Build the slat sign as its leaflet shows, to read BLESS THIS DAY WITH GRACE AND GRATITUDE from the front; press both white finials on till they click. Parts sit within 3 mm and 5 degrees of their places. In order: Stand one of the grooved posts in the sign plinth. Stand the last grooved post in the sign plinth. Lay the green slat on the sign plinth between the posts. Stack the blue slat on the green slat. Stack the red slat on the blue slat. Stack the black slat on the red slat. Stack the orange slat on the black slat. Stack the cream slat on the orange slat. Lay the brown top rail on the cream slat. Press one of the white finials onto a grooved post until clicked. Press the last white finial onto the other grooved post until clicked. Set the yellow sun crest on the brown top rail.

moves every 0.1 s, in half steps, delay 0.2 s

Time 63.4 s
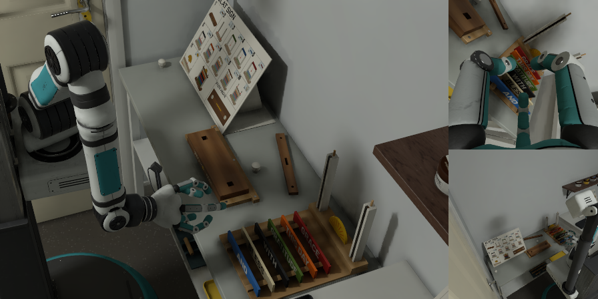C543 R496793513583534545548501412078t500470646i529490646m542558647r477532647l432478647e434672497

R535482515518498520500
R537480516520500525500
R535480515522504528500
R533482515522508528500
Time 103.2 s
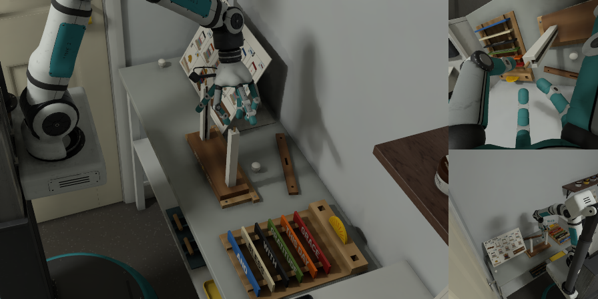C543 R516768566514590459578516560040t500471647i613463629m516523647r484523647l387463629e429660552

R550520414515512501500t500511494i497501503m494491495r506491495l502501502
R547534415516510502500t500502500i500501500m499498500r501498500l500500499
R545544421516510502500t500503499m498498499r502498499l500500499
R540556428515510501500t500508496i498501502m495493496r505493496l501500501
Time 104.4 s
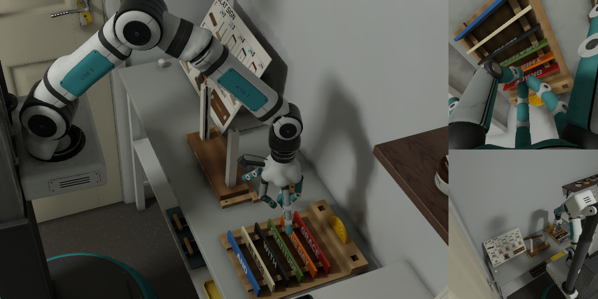C543 R544801519501600490590503544012t500486645i612464630m508511646r492511646l390465632e462678533

R517566468509506499500i503499498m502504502l497499497
R509548482i504499496l496499497
R503530493i501500498
R498512499l498499498
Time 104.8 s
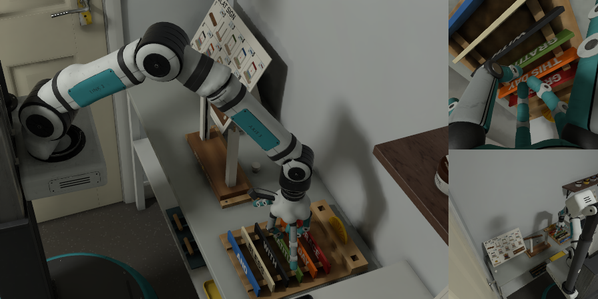C543 R550818510500600500592500538014t500484646i611464631m508512646r491512646l390464632e472691525

R497502501500500500500
Ri501500500
Ri499500501
Ri500500501
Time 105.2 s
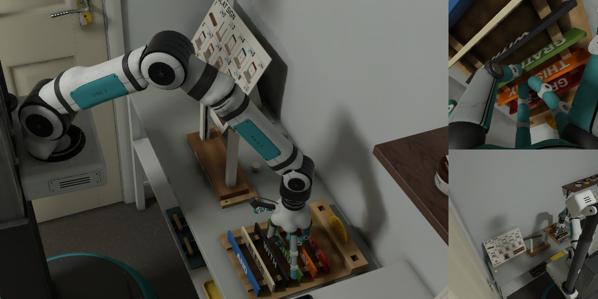C543 R551823509500600500593500538016t500484647i612464629m509513646r491513646l387463629e474694524

hold
R497498501
R497496503
hold
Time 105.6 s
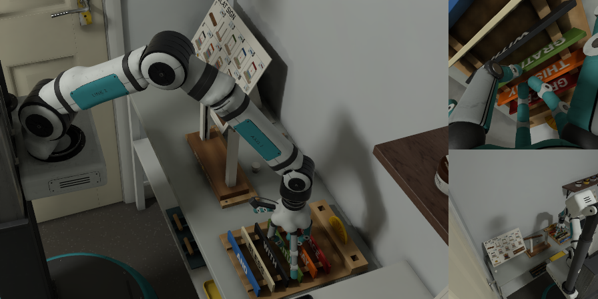C543 R551823509500600500593500538016t500484647i613463629m509513646r491513646l387463629e474694524

hold
R498500499
hold
R498502499
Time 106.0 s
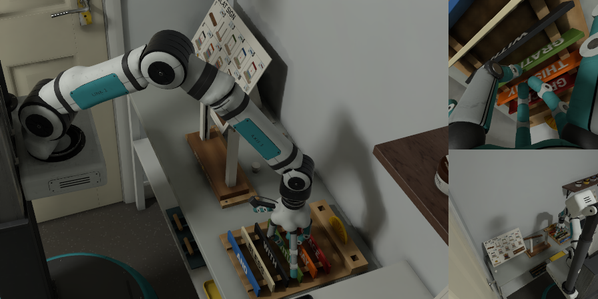C543 R551822509500600500593500538016t500484647i613464629m509513646r491513646l387463629e474694524

R500506500
R500516500
R500524500
R500526500
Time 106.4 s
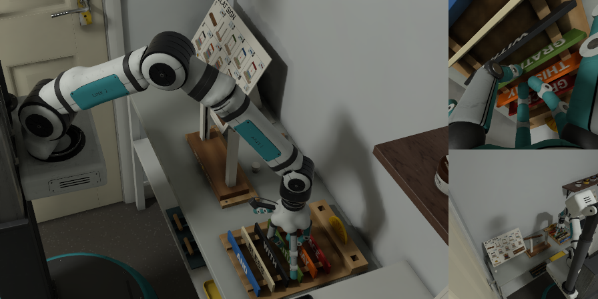C543 R551824509500600500593500538016t500484647i613464629m509513646r491513646l387463629e475695524

R498520499
R498510499
hold
hold
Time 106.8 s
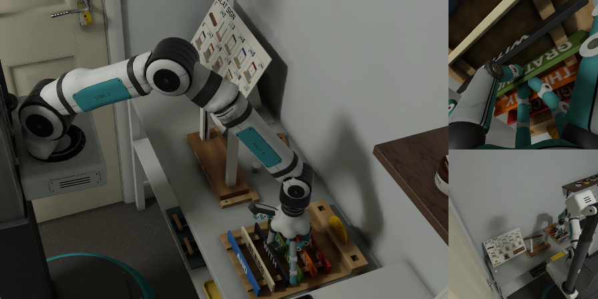C543 R551829509500600500593500538016t500484647i613464629m509513646r491513646l387463629e477698524

hold
R497498501t500504499m499498500r502498500
Rt500505499m498497500r503496500
R497498501t500505500m498496500
Rt500504500m497496500r503496500
Rt500504500m497496500r503496500
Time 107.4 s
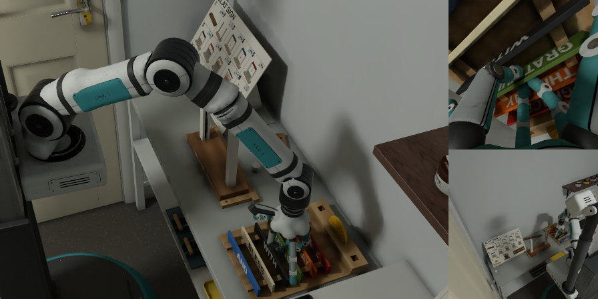C543 R551829509500600500593500538012t500487646i613464629m508512646r492512647l387463629e477698524

R497496501t500499500m499500500r502497500
R498486499t500506496i499500501m496496496r503495496l501500501
R498472499t500512492i496501503m493491493r507491492l504501503
R498450499t500517489i493502506m491488490r509489490l507502506
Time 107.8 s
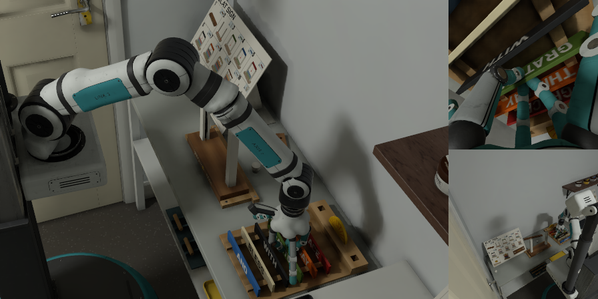C543 R551829509500600500593500538007t500489647i613464629m507509648r493509648l387463629e477698524

R493434502501500498500t500515491m492489492
R474438512502500494500i494502505l506502505
R453450523503500493500i494502505r508490492l506502505
R433454535502500488500i494502505l506502505
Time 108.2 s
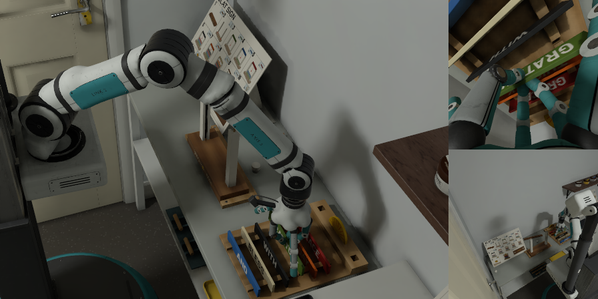C543 R551820510501600500593499538004t500490646i607465634m506508646r494508646l393465634e473692525

R418454541505500487500i494502504m492489492l506502504
R411452543505500487500i497501502
R413454542505500487500
R415454544505500487500i498501501l504502502
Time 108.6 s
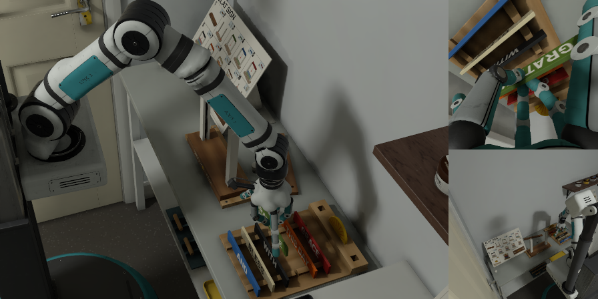C543 R537809517509600503592490538004t500490646i601467639m506508646r494508646l399467639e459676528

R414454546505500487500i497501502m491489492r508490493l505502503
R419454550507500488500
R427452558507500488500i497501502l505502502
R438450566506498489500
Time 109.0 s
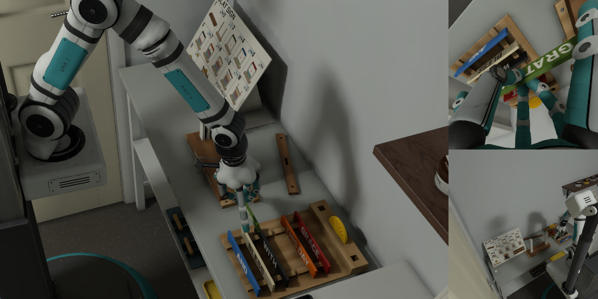C543 R518799527520598506590479537004t500490646i597468641m506508646r494508646l404469642e438662533

R446448574505498491500i499500500m491489491l503501501
R459448579507500492500t500514491l502501501
R472448586507500494500
R481450589506500496500i498501501
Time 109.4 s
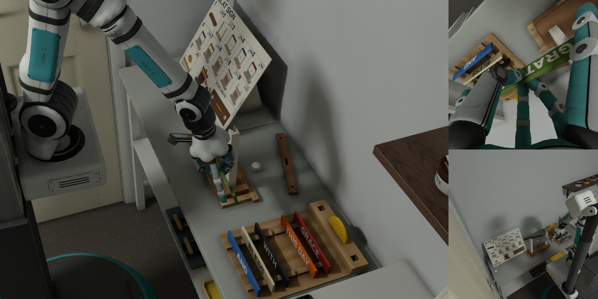C543 R504788542529595510588469537004t500490646i595469643m506508646r494508646l409471644e415656538

R487450591508498497500i497501502
R489450590508498497500
R489450590506500496500
R490450588506500496500
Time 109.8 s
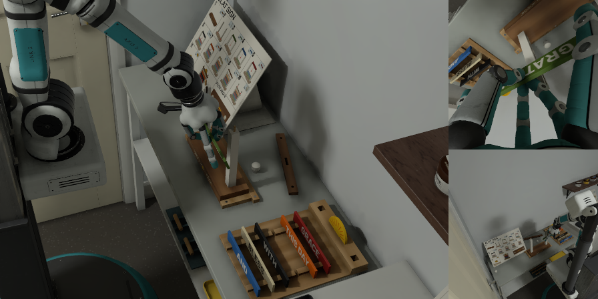C543 R499777561534593513586464535004t500490646i594470643m506508646r494508646l411471645e401655539

R491454584508498497500
R500472568506498496500
R506492552505500498500
R510510530
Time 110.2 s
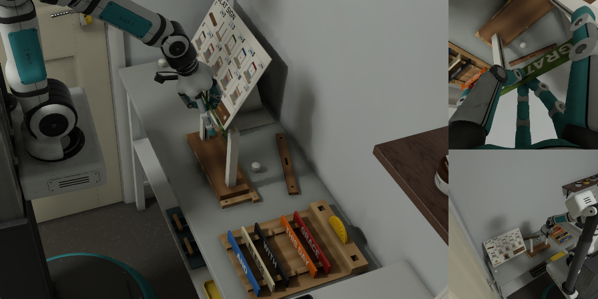C543 R497767581537591517585459534004t500490646i592470644m506508646r494508646l411471645e395655536

R513518511
R507512503
hold
R499498497
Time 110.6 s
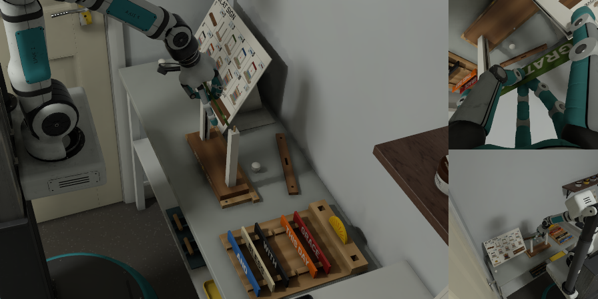C543 R499768589538591519585458533004t500490646i592470644m506508646r494508646l411471645e400655538

Ri501500499m491488491r508491493
hold
hold
R501500496i498500500
hold
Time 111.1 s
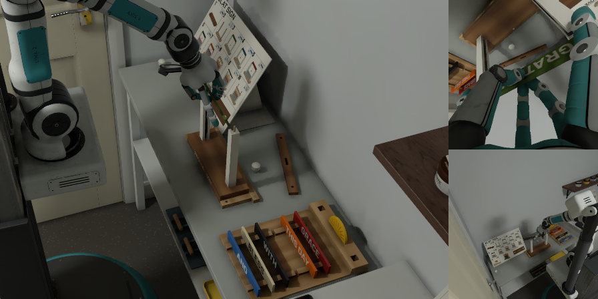C543 R499769589538591519584458533004t500490646i592470644m506508646r494508646l411471645e400655538

Ri497501501
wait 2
R507504498498500499500
R513508501497498497500
R512508502
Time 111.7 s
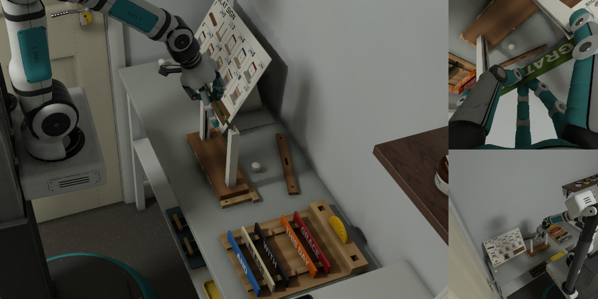C543 R499769589538591519584458533004t500490646i590471645m506508646r494508646l411471645e401655538

R508506501
R504506500
R501506496m490488490r507492494
R500504494498500499500
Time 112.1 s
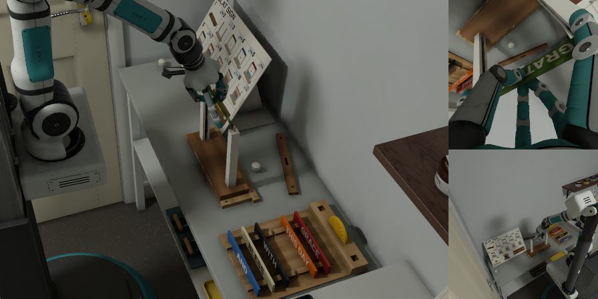C543 R502771589539590518584457534004t500490646i589471645m506508646r494508646l411471645e404655540

R501502492
R500502494496500499500
R499504497494500498500
R500502500493500506500
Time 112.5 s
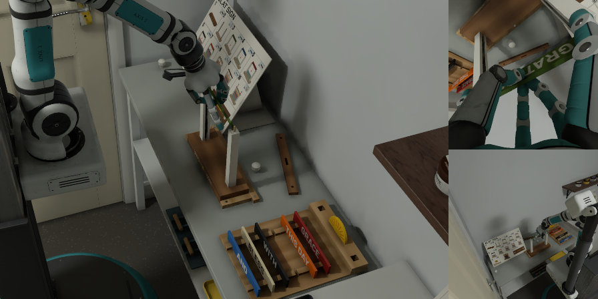C543 R502772589539590517583457535004t500490646i589471645m506508646r494508646l411471645e405655540

R502500501492500514500
R506500500489500524500
R507500503488500532500
R511502506487500534500
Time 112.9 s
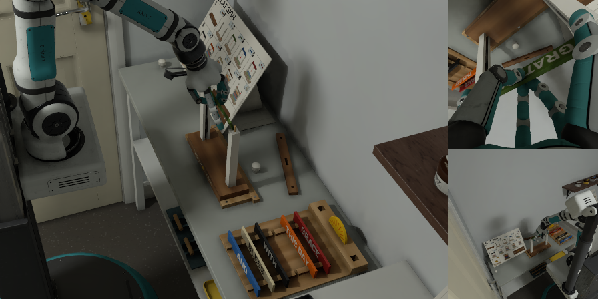C543 R502773589535593513585463537004t500490646i589471645m506508646r494508646l411471645e407655542

R511504504488500532500
R510508502489500528500
R508512501490500522500
R504508500
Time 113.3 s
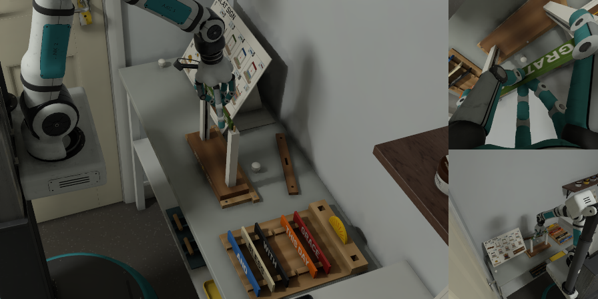C543 R504774590511599503591488539004t500491646i589471645m506508646r494508646l411471645e420657548

R501502498499500504500
hold
hold
R499508497
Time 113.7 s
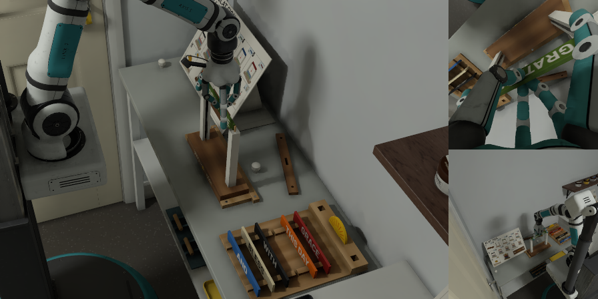C543 R505776590501600498592500540004t500491646i589471645m506508646r494508646l411471645e427659552

R499522497
R499544497
R499564497
R499580497
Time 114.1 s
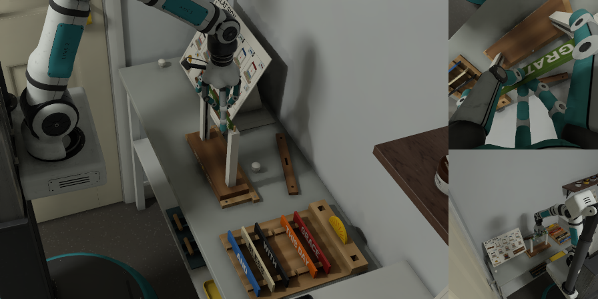C543 R505778590501600498592500540004t500491646i589471645m506508646r494508646l411471645e428660552

R499586497
R497588497
R497588497t499514491m490487489r507493495
R499586497
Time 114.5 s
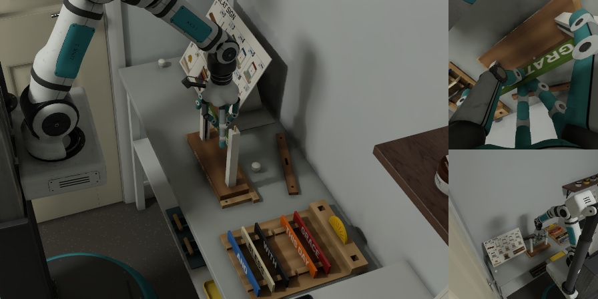C543 R505795590500600498592500540004t500491646i589471645m506508646r494508646l411471645e437664557

R499582497
R499564497
R499546497
R499530497
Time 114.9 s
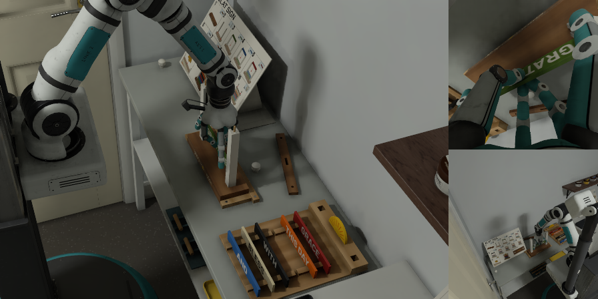C543 R505815590500600498592500540004t500491646i589471645m506508646r494508647l411471645e449672563

R499520497
hold
hold
R498500499t499511493m492490492r506495496
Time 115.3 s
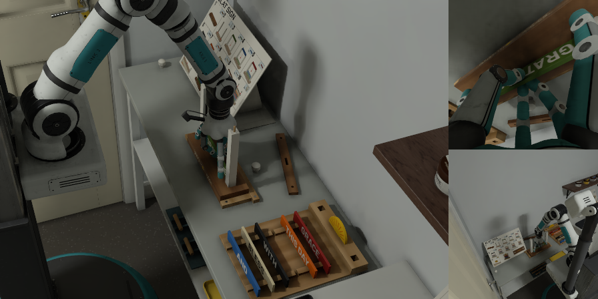C543 R505823590501600498592500540004t500491646i589471645m506508646r494508647l411471645e454676565

Rt500504498m497496498r502498499
R498500499t500499500m501500500r499500500
hold
Rt500499500m501501500r500501500
Rm500501499r500501499
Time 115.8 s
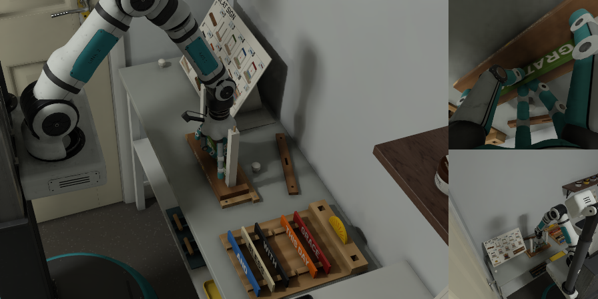C543 R505823590501600498592500540006t500490646i589471645m506509646r493509647l411471645e454676565

R499496497t500498499m501502499r499503499
R499492497t500497499
R499484497r499502500
R499476497t500498501i509497495m501501501l491497495
